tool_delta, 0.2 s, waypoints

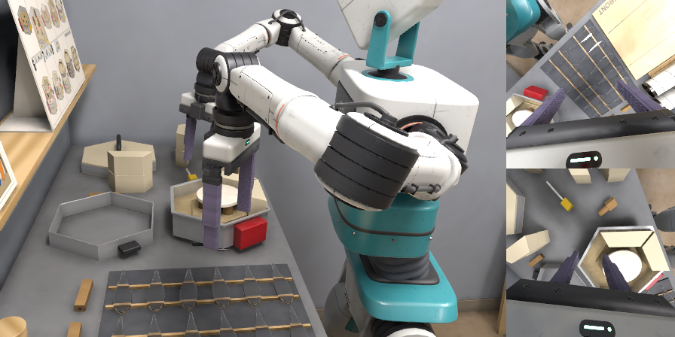R -110 491 1157, -10 99 -2, 85 8 -52, 58. L -13 416 717, 0 100 0, -36 0 -93, 128. Base. Camera 1493, 3 40 92, 100 -7 0

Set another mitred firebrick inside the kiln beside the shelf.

R491435504505495532500 L500500500 B500500500
